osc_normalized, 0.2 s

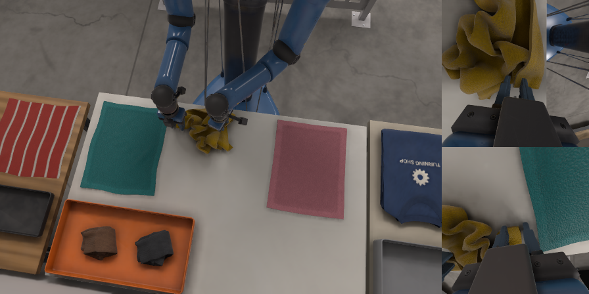R 368 -201 855, 4 8 -100, -14 -99 -9, 33. L 348 -23 879, -13 6 -99, -91 38 14, 23. Base. Camera 822 53 2039, -31 -6 -95, -14 99 -1

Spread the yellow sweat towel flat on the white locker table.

[0.000, 0.000, 0.000, 0.000, 0.000, 0.000, 0.31, -0.002, -0.002, -0.002, 0.000, 0.000, 0.000, 0.52, 0.000, 0.000, 0.000]
